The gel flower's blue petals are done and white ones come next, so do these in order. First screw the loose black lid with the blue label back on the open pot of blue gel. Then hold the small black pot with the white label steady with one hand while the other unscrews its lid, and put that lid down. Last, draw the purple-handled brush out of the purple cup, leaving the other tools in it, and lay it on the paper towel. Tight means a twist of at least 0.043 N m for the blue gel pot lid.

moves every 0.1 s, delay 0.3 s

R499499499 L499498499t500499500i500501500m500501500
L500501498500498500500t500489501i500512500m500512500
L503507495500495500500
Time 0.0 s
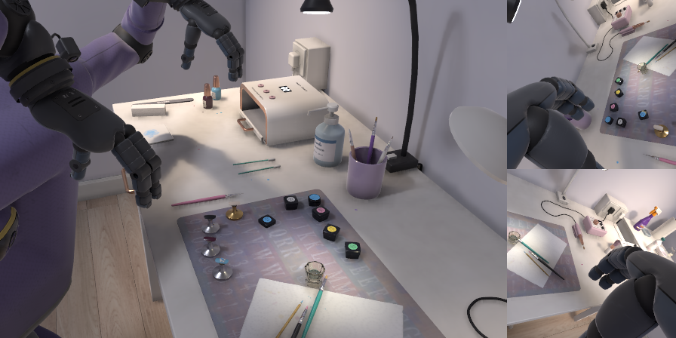C531 R458577368500600500591501458083t517489604i526592607m507592607e412535304 L480576459500600499409500542083t517511604i526408607m507408607e430583516

L506512492500491500500t500485501i500511500m500511500e505502499
L508516490500488499500t500487500i500511500m500511500
R498498500 L510520487500485499500t500489500i500512500m500512500
L512524485500483500500t500496500i500503500m500502500
L514526483500482500500t501485498i500509498m500505499
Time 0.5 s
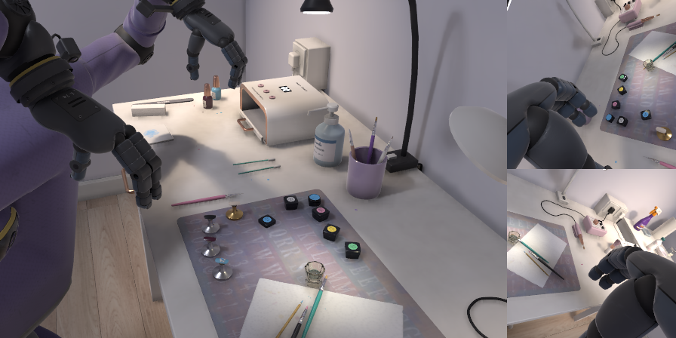C531 R458577368499600500591501458083t517489604i526592607m507592607e412536304 L482581457499600499405500532060t517497606i526421607m507421607e431583516

L514526483500482499500t500495500i500504500m500503500
L514525483500482499500t501485498i500513498m500508499
L514525484500481500500t499505500i500501500m500501500
L513526484500481500500
L513526484500482499500e529492483
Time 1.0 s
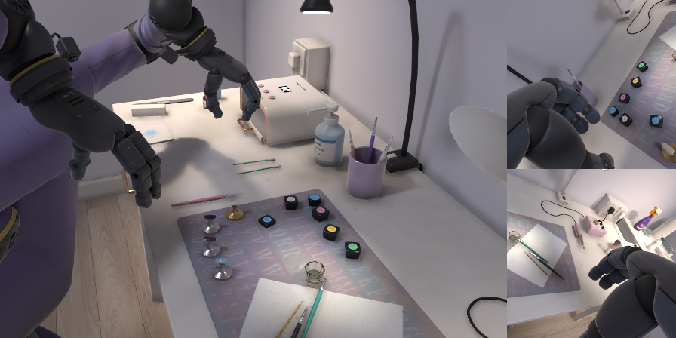C531 R458577368499600500591501458083t517489604i526592607m507592607e412535305 L490595449500600500400500500035t517483605i526432606m507432606e437581514

Re499499500 L514526484500482499500t500504501e529487481
L514525483500481500500e531484478
L516527482500479500500e534482472
L515528483500480500500e531480470
L512528486500482500500e527482471
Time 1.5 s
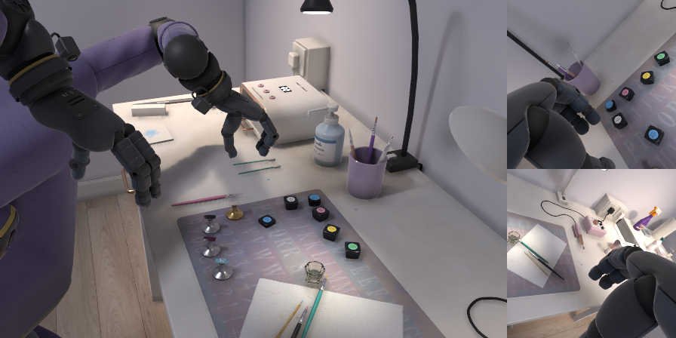C531 R458577368499600500591501458083t517489604i526592607m507592607e412535305 L498610440500600500405500468039t516487605i526433606m507433606e450578506

R498499500 L510526487500484499500e525485469
L507526491500489499500e518493477
L503526496e511497485
L499521499e506499491
L499514499
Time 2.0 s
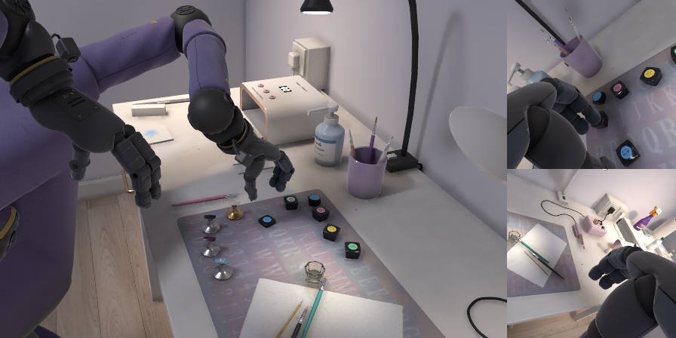C531 R458578368499600500591501458083t517489604i526592607m507592607e412535305 L506626432500600501421501438039t517488606i526433606m507433606e466568491

L499508499
hold
hold
hold
hold
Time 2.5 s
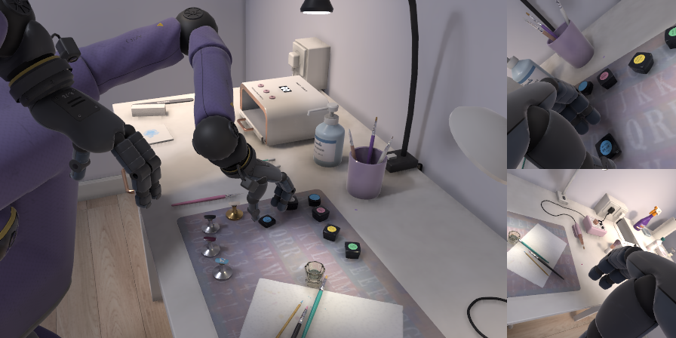C531 R458577368499600500591501458083t517489604i526592607m507592607e412535305 L506635432500600500423501437039t517488606i526433606m507433606e469568487

hold
L498497500
L498496500
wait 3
L498499500
L498501500
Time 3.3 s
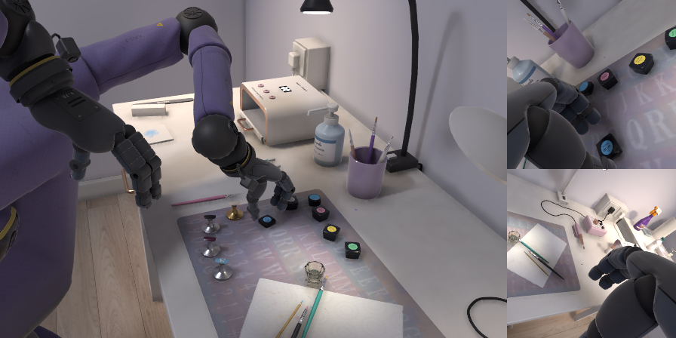C531 R458577368499600500591501458083t517489604i526592607m507592607e412535305 L506635432500600500423501437039t517488606i526433606m507433606e469568487

L498502501500500501500
L498502501500501501500
L498503500
L498503500
L498504500
L499504500
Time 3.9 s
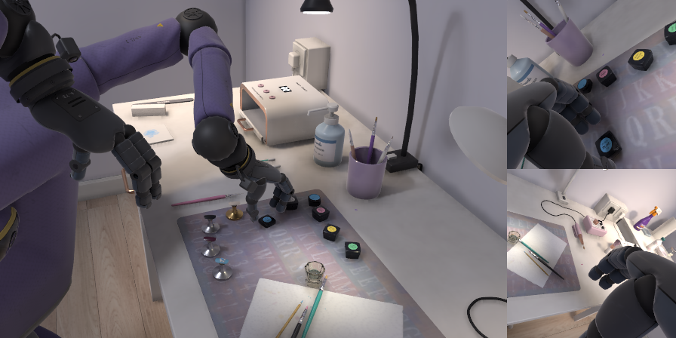C531 R458577368499600500591501458083t517489604i526592607m507592607e412535305 L506636432499600500422500437039t517488606i526433606m507433606e469568487

L499504499
L499503499
L499503500
L499504500
L499504500
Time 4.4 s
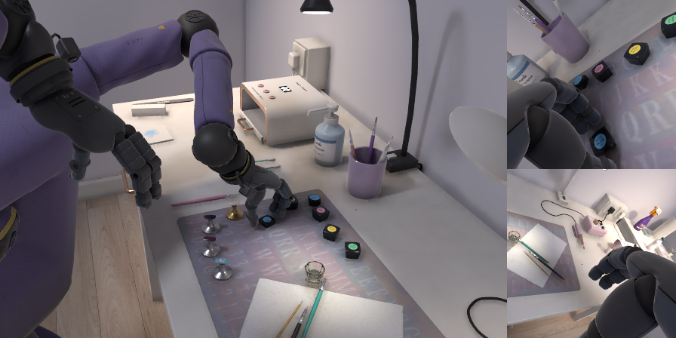C531 R458577368499600500591501458083t517489604i526592607m507592607e412535305 L506639432499600500422500437039t517488606i526433606m507433606e469569487

L499504499
L498498500
hold
hold
hold
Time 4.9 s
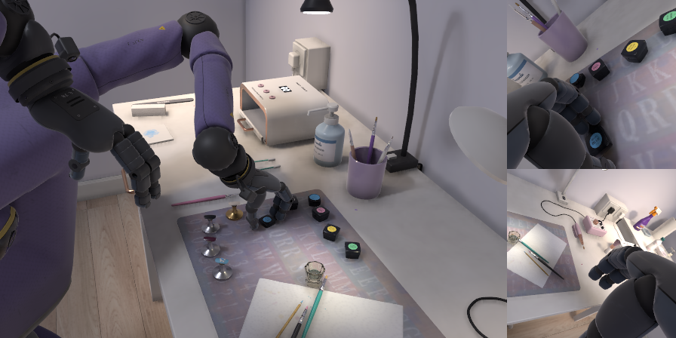C531 R458577368500600500591501458083t517489604i526592607m507592607e412535305 L506641432500600500422500437039t516487606i526433606m507433606e470570486

hold
hold
Lt500494499i500510500m500510500
hold
Lt500495500i500504500m500504500
Lt500496500i500503500m500503500
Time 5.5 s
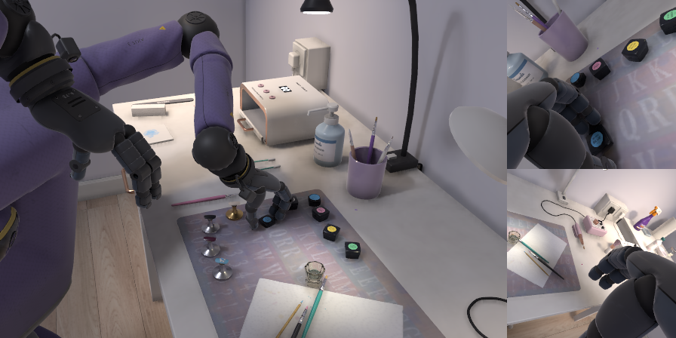C531 R458577368499600500591501458083t517489604i526592607m507592607e412535305 L506640432499600500422500437039t517488606i526433606m507433606e470569486

hold
Lt500496500
Lt500499500m500499500
Lt500499500m500500499
Lt500498500i500502500m500501500
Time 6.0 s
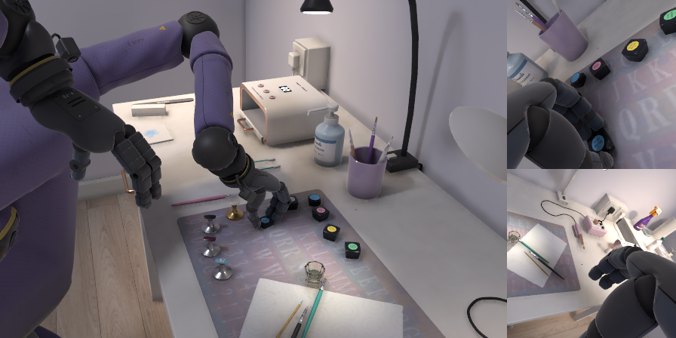C531 R458577368499600500591501458083t517489604i526592607m507592607e412535305 L506640432499600500422500437023t517481605i526442606m507442606e470569486

L499499500
hold
Lt500497500i500503500m500502500
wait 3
Li500501499
L499502499t500498499
L499505499
L499508500m500501500
L498510500500500500500t501497500i500502500
L498511500t501496500m500501500
L498512501
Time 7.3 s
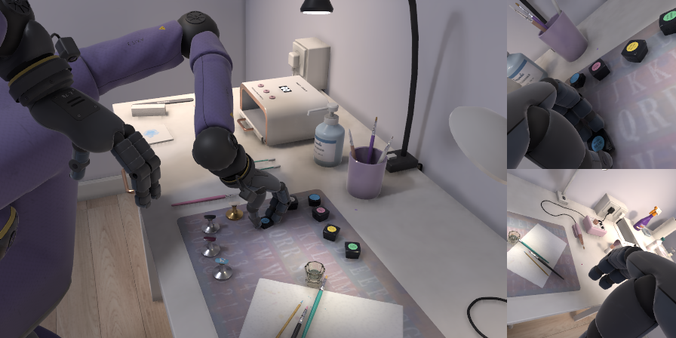C531 R458577368500600500591501458083t517489604i526592607m507592607e412535305 L506641432500600500422500437022t516480605i526443606m507443606e470569486

L498512501
hold
hold
L499499501
L498498501
L497495501
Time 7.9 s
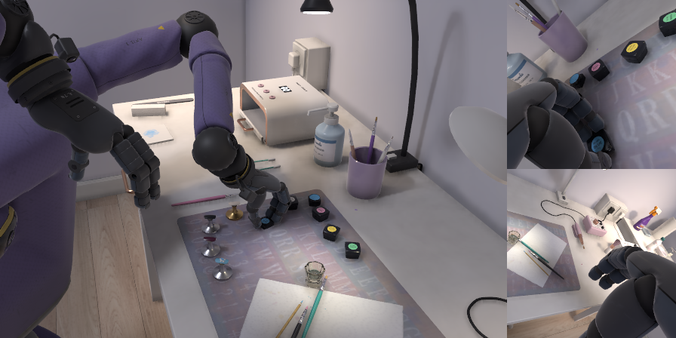C531 R458577367500600500591501458083t517489604i526592607m507592607e412535305 L506641432500600499422500437021t515481605i526444606m507444606e470570486

L497491500
L501486501500496499500i500502499
L504482503500491500500
L510482507500483500500
L516485511500475500500e508487484
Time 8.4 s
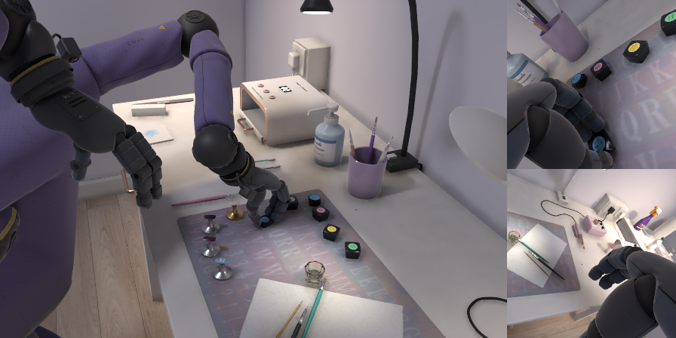C531 R458577368499600500591501458083t517489604i526592607m507592607e412535305 L506639432499600500422500437021t516480606i526443607m507443607e469569487

L521490514500466500500e511487478
L525493517501459500500e513488474
L527497519501456500500e514490470
L527498518500456500500e513493469
L523499516500462499500e513501472
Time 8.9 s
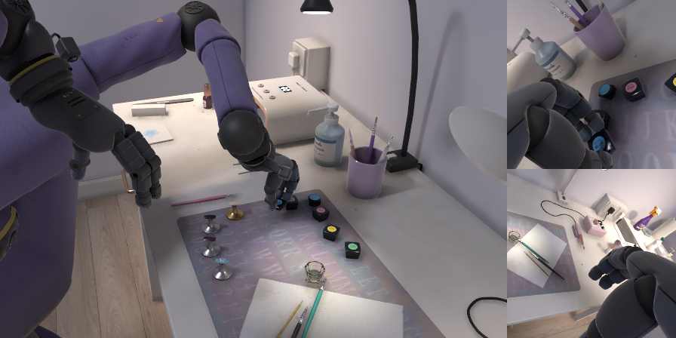C531 R458577368500600500591501458083t517489604i526592607m507592607e412535305 L513632437500600500452499412021t516480606i526443606m507443606e471563482

L518501513501469499500
L513503509500478500500
L508504506500486500500
L504504504500492499500
L502504502500496499500
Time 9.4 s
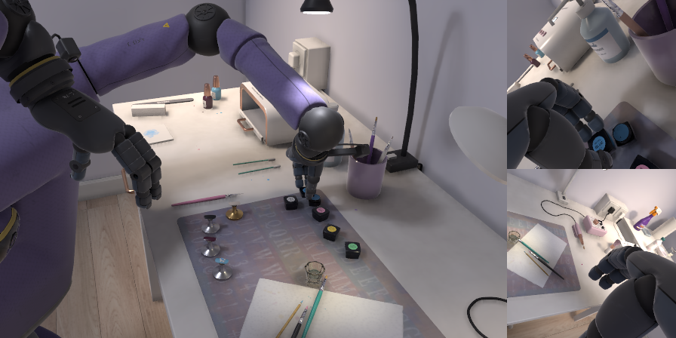C531 R458577368499600500591501458083t517489604i526592607m507592607e412535305 L527632447500600500525500403021t516480606i526443606m507443606e478562468

L500502500
hold
hold
L498498500500500500500
L498498501
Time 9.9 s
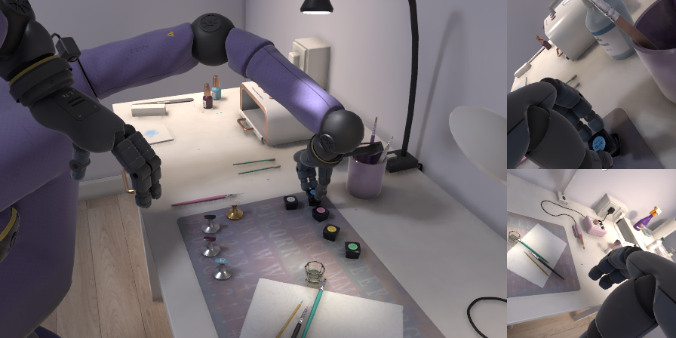C531 R458577368500600500591501458083t517489604i526592607m507592607e412535305 L530635449500600500539500408021t516480606i526443606m507443606e479565465

L498498502
L498498502e501496494
L498499502
L498500501
L498503501
L499504500
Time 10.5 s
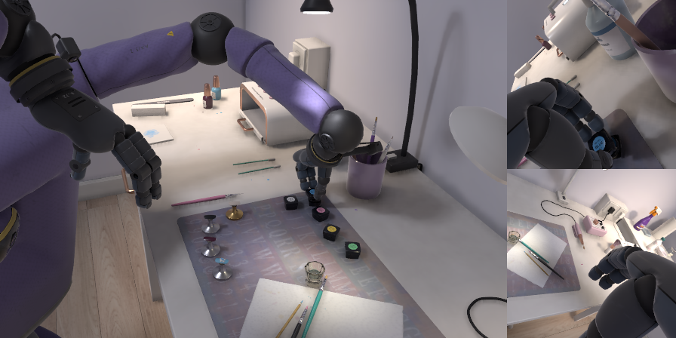C531 R458577368499600500591501458083t517489604i526592607m507592607e412535305 L530635449500600500539500408021t516480606i526443606m507443606e479564465

L498504500
L498503500
L499498500
hold
hold
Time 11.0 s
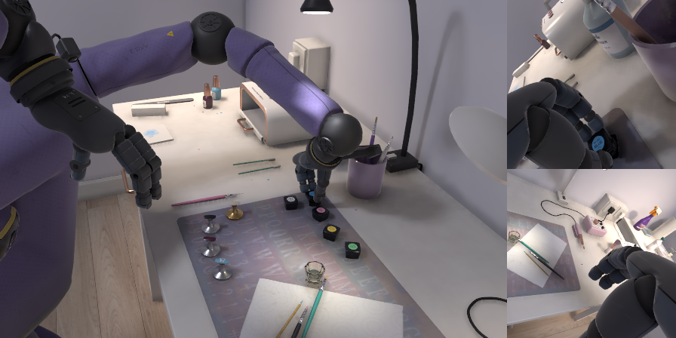C531 R458577368499600500591501458083t517489604i526592607m507592607e412535305 L529637450500600500539500408021t516480606i526443606m507443606e479564465

hold
hold
hold
hold
hold
L498498500
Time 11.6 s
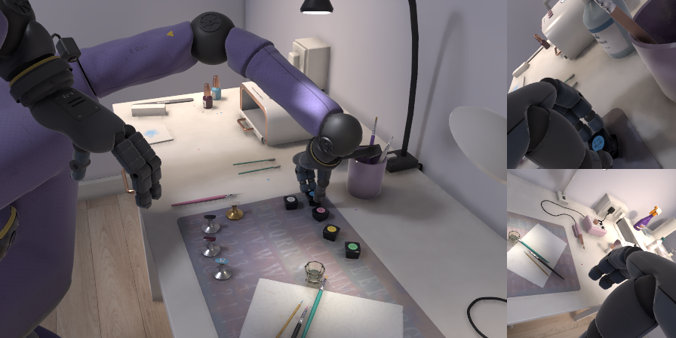C531 R458577368499600500591501458083t517489604i526592607m507592607e412535305 L530636450500600500539500408021t516480606i526443606m507443607e479564464

hold
L499497500
L500497499
L500497498
L500498499500500501500
L500498499
L500499499
L499500499
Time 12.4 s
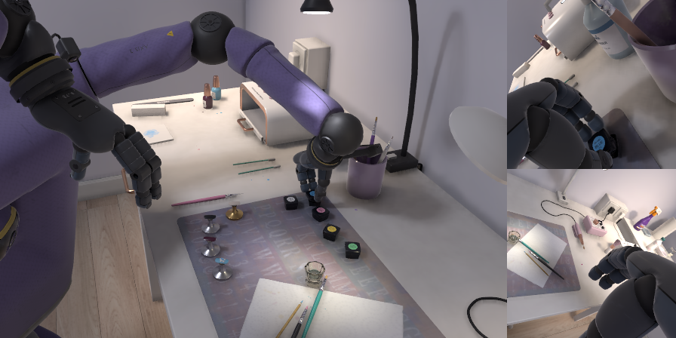C531 R458577368499600500591501458083t517489604i526592607m507592607e412535305 L530636449500600500539500408021t516480606i526443606m507443606e479564464

L498501500
L498501500
L499501500
L499502500
L499498500
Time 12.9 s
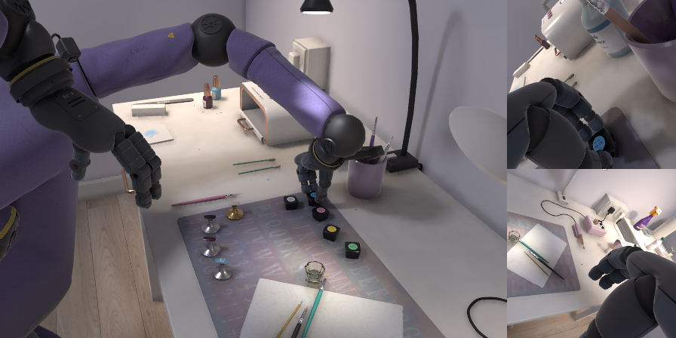C531 R458577368499600500591501458083t517489604i526592607m507592607e412535305 L530637449499600500539500408021t516480606i526443606m507443606e480564463

hold
hold
hold
hold
hold
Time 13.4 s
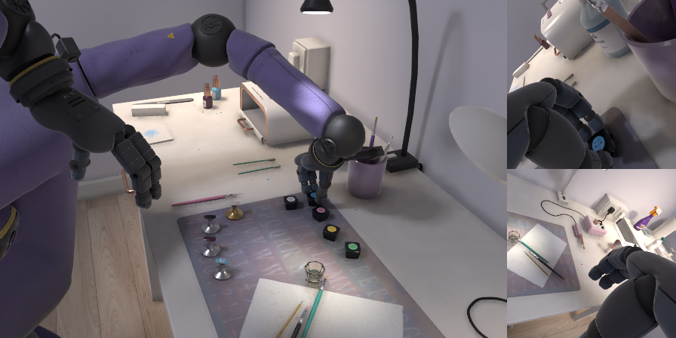C531 R458577368499600500591501458083t517489604i526592607m507592607e412535305 L530637449499600500539500408021t516480606i526443606m507443606e480564463

Lt499496499i500503499
L498499500t499491498i500506498m500504499
Lt500485496i500510496m500506498
Lt501481495i500513495m500507498
hold
L498501500t501488497i500508497m500504499
L498502500t500494499i500504499m500501500
L498504500t502498500m500500501
L499505500
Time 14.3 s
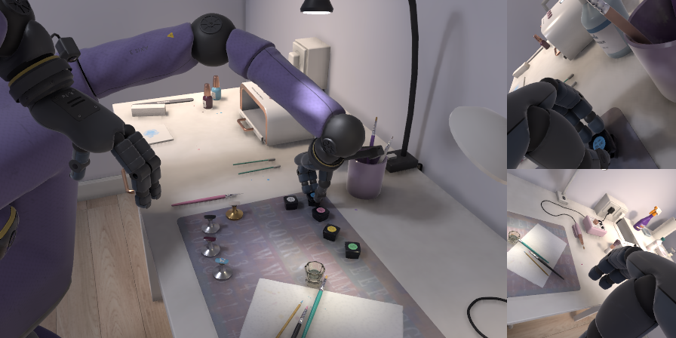C531 R458577368500600500591501458083t517489604i526592607m507592607e412535305 L530637449500600500539500408016t515477605i526446606m507446606e480564463

Lt502496500i500503500m500500501
hold
Lt502494499i500504499m500501500
Lt502493498
Lt502496499i500503499
L498506500500509500500t502499500i500501500m500499501
L498506500500521500500t502501500i500500501
L498506500500533500500m500498501
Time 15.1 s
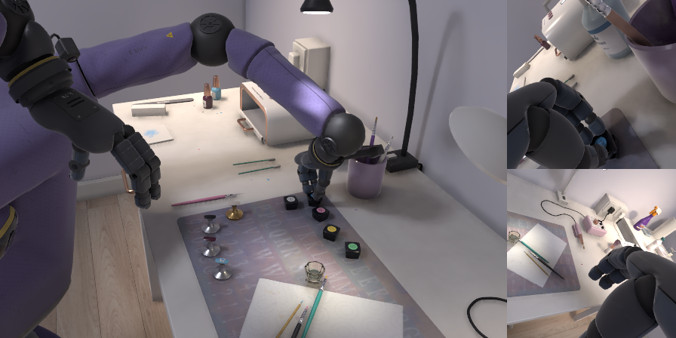C531 R458577368500600500591501458083t517489604i526592607m507592607e412535305 L530636449500600500539500408009t515472605i526448605m507448605e480564463

L499506500500542500500
L498506499500548500500t502500500
L498506499499549500500t502498500i500501500m500499501
L498506499499549501500i500502499
L498506499500549501500t502497499
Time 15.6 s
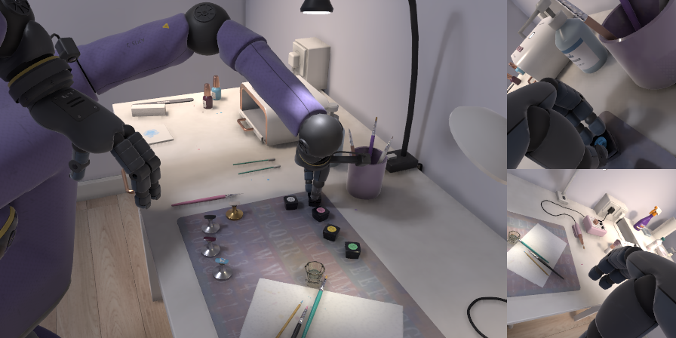C531 R458577368500600500591501458083t517489604i526592607m507592607e412535305 L531636449500600501495501400009t515473604i526448605m507448605e477560470

L498506498500549500500
L497506498499549500500
L497506499500547501500t502496499i500503499m500501500
L497506499500544501500t502494499i500504499
L497506499500540501500t502493498i500505498
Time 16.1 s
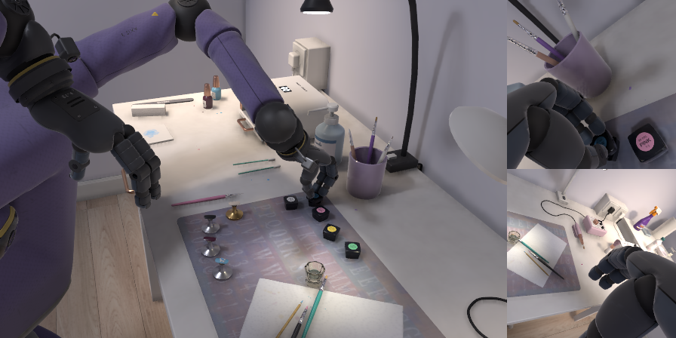C531 R458577368500600500591501458083t517489604i526592607m507592607e412535305 L531636449501600501418501443009t516472604i526448605m507448605e466561489

L496506500500535501500
L496506500500531501500
L496506500500529501500t502494499
L496506501500527501500
L496506501500526501500
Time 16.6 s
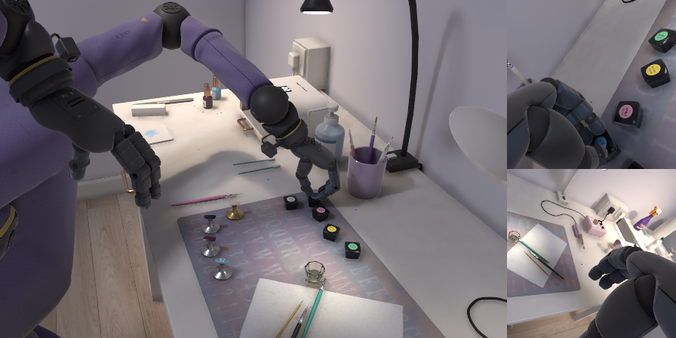C531 R458577368500600500591501458083t517489604i526592607m507592607e412535305 L531637448501600500402501517009t516472604i526448605m507448605e455570502

L496506501500525501500
L496506501500525501500t502495499i500504499e507507497
Re501501500 L496506501501527501500t502496499i500503499e509507494
L496506500501528501500
L496506500500528501500t501497499m500500501
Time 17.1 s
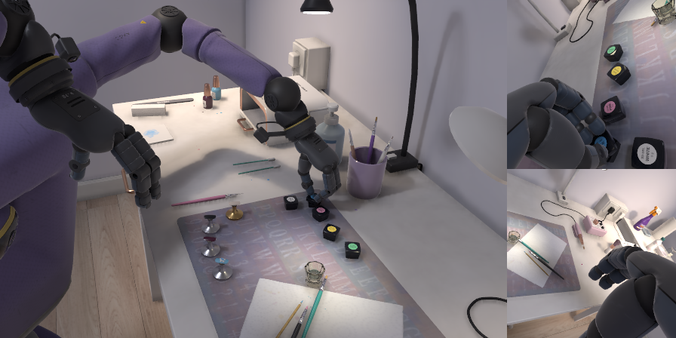C531 R458577368500600500591501458083t517489604i526592607m507592607e412535305 L531637448501600499422501563009t516472604i526448605m507448605e454571503

L496506500500529501500i500502499
L495506500500530500500i500502500
L495505501500523500500
L496505501500511501500
L496504501
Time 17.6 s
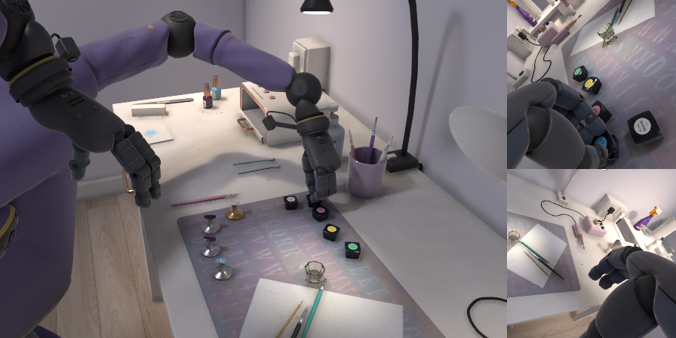C531 R458577368500600500591501458083t517489604i526592607m507592607e412535305 L531637448500600500462500593009t516473604i526448605m507448605e460573498

L496501501
L497500501t501498500i500501499m500499500
Lt501499500
Lt501500500
Lt501499500i500501500
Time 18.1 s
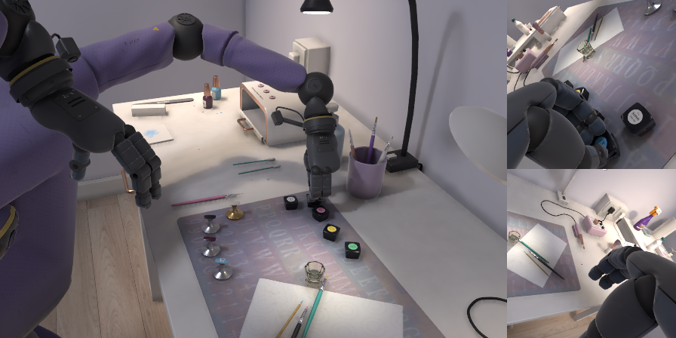C531 R458577368499600500591501458083t517489604i526592607m507592607e412535305 L530637448500600499482501598009t516473604i526448606m507448606e463573495

Lt501497499i500502499
Lt501498500i500501500
L498499500t501503501i500496501m500494501
L498498500t501509501i500490501m500490501
L498497500t500511501i500489501m500489501
L498495500t500511501
L498493500
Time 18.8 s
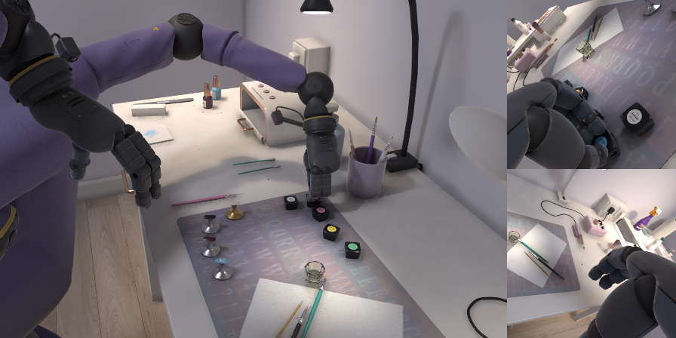C531 R458577368500600500591501458083t517489604i526592607m507592607e412535305 L530637448500600499482501598009t516472605i526447605m507447605e463573495

L498494500500494500500t500502500
L499496500500481500500i500499500m500499500
L499498500501473500500
L499498500501471500500
L499498500500471500500
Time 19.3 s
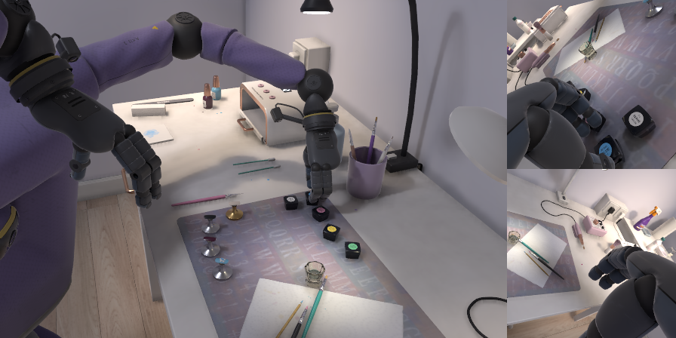C531 R458577368499600500591501458083t517489604i526592607m507592607e412535305 L530635448500600500479500598032t516484606i526437606m507437606e462572496

L499498500500472500500
L498499500500472500500
L498499500500472500500
L499498500500473500500
L499498500500473500500
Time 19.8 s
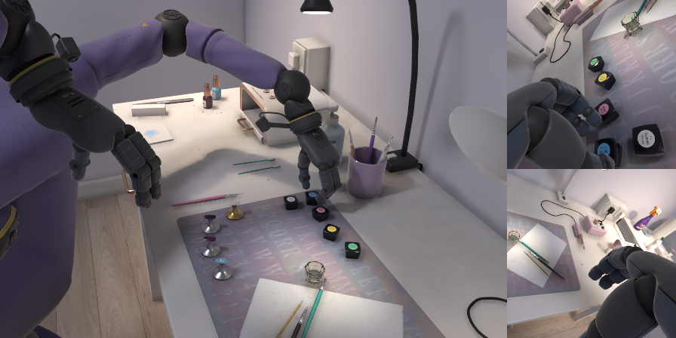C531 R458577368499600500591501458083t517489604i526592607m507592607e412535304 L530635448500600500433500574032t517484606i526436606m507436606e454573503

L499498500500471500500e505495496
L499498501500469500500
L499498501500467500500
L499498500500463500500
L499498500500460499500
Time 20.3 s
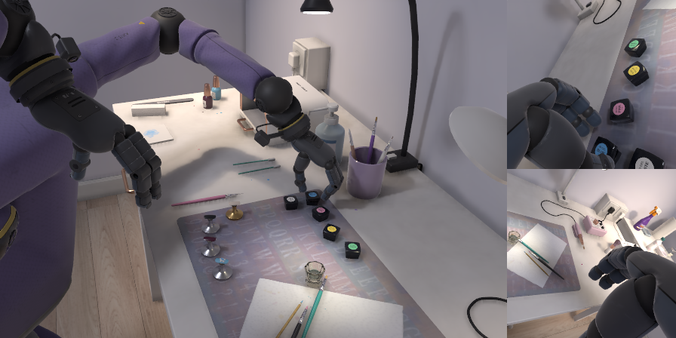C531 R458577368499600500591501458083t517489604i526592607m507592607e412535304 L530635448500600500405500531032t517484606i526436606m507436606e453572504

L499498500500456499500
L498498500500452500500
L498499500500450500500
L498499500500449500500
L498498500500449500500
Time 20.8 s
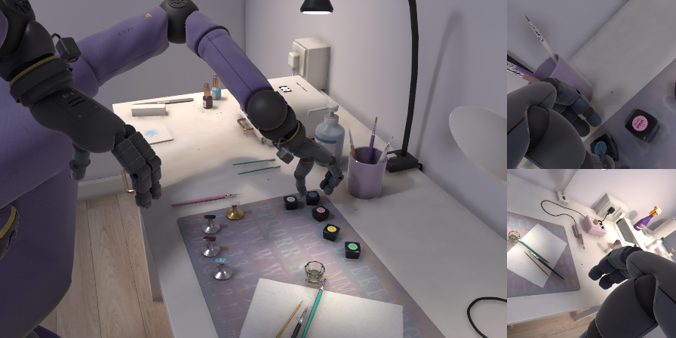C531 R458577368499600500591501458083t517489604i526592607m507592607e412535305 L530635449500600500408500461032t517484606i526436606m507436606e461563494

L498498500500450500500e522505463
L498498500500454500500
L498498500500462500500
L498498499500475500500
L498498499500489500500
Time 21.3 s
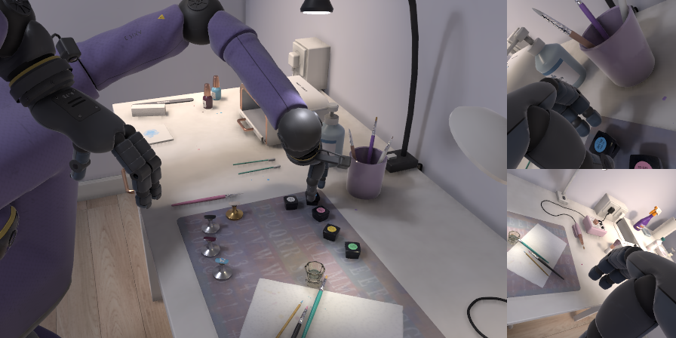C531 R458577368500600500591501458083t517489604i526592607m507592607e412535305 L530635449500600501478500402032t517484606i526436606m507436606e474559473

hold
hold
L499502502t500494500i500506500m500506500
L498505504t500497500i500501500m500501500
Lt501492499i500505499m500502500
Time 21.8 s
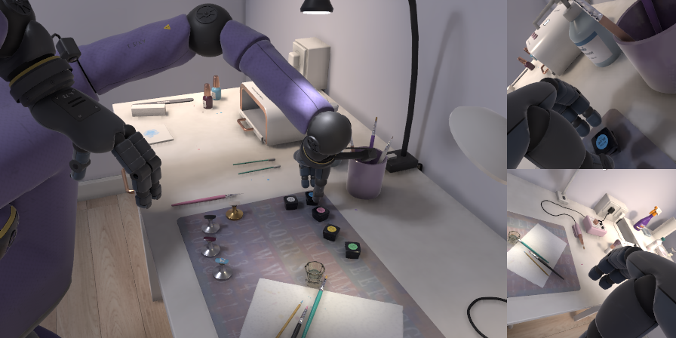C531 R458577368499600500591501458083t517489604i526592607m507592607e412535305 L530635449499600500518500402032t517484606i526436606m507436606e478561466

L498499501t500496500i500505500m500505500
Lt500496500i500505500m500505500
Lt500497500i500504500m500504500
Lt500501500i500501500m500501500
Lt500495499i500503499m500501500
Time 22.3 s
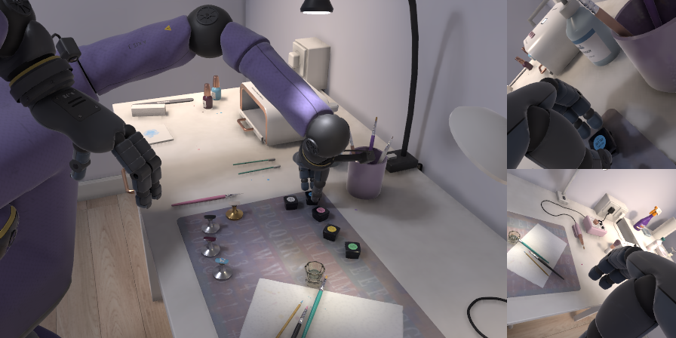C531 R458577368499600500591501458083t517489604i526592607m507592607e412535305 L529636450499600500518500402021t517477605i526441606m507441606e478561467

hold
Lt500494499i500504499m500502500
Li500505499
L499499500m500503500
Lt500496499i500504499
Lt501495499i500505499m500502500
Lt501494498i500505498m500502499
Li500505498m500502499
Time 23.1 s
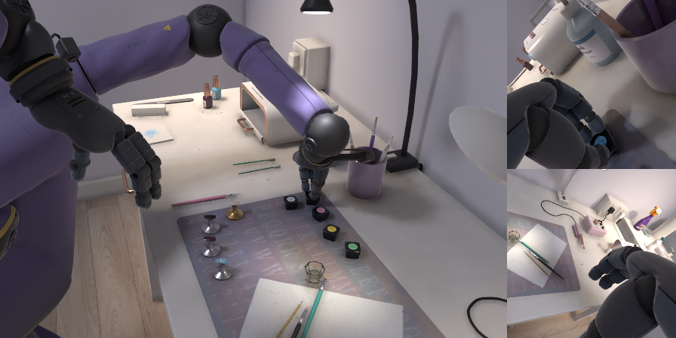C531 R458577368500600500591501458083t517489604i526592607m507592607e412535305 L529636450500600500518500402012t517473605i526445606m507445606e478561467

Lt501493498i500505498
Lt501492498i500506498m500502499
L499501500t501491498
L499503500t501490497i500507497m500503499
L498504500
L498504500500502500500t501491497i500506498m500502499
L499504500500513500500t501493498
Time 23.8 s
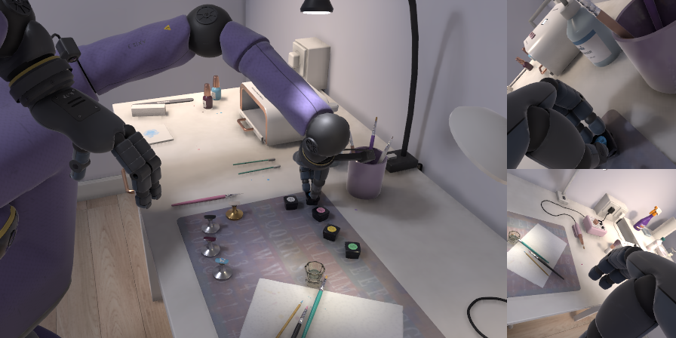C531 R458577368499600500591501458083t517489604i526592607m507592607e412535305 L530636450500600500518501402008t517471605i526448606m507448606e478561467

L499504500500526500500i500505499m500502500
L499504500500538500500t501494498
L500504500500546500500
L500504500499550500500t501495499i500504499m500501500
L499504500499551500500t501496499i500503499e479509539
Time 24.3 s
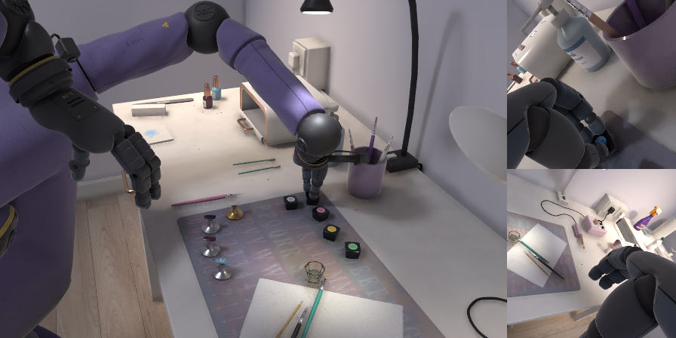C531 R458577368500600500591501458083t517489604i526592607m507592607e412535305 L530636450500600501498501400008t517471605i526448606m507448606e476560470

L499504500500551500500i500502499
L499504499500551500500t501497499m500499500
L498504499500548500500t501498499i500501499
L498504500500544500500t501497499
L498503500500540500500t501495499i500503499m500501500
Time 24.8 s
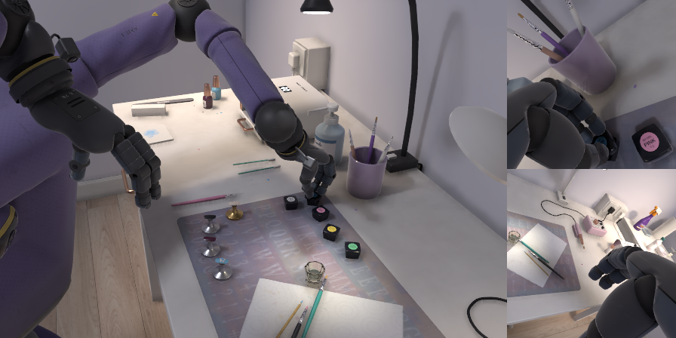C531 R458577368499600500591501458083t517489604i526592607m507592607e412535305 L530636450500600500420500440008t517472605i526448606m507448606e465561489

L498503499500535500500t501490497i500507498m500503500
L497503499500531500500t502486495i500509496m500504499
L497503500500529500500t502487496i500509497
L497503500500528500500t501488496i500507497m500503499
L497503500500526500500t501490497m500502499
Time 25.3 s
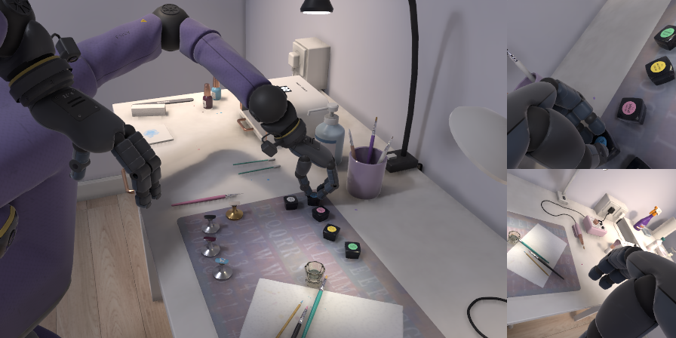C531 R458577368499600500591501458083t517489604i526592607m507592607e412535305 L530637449500600500401500514008t517472605i526448605m507448605e454571503

L497503501500517500500t501492498i500505498
Lt501493499i500504499m500501500
Lt501494499
Lt501495499i500503499
Lt500498499i500501499m500499500
